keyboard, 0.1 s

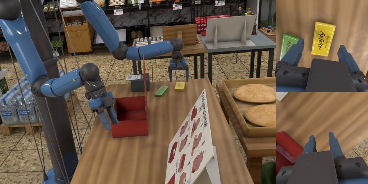R -165 589 1034, 27 94 -20, -60 0 -80, 34. L 183 675 1659, 4 99 15, 97 -1 -22, 86. Base. Camera 1538, -4 41 91, 100 10 0

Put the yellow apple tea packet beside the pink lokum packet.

L> d2 f14 w2
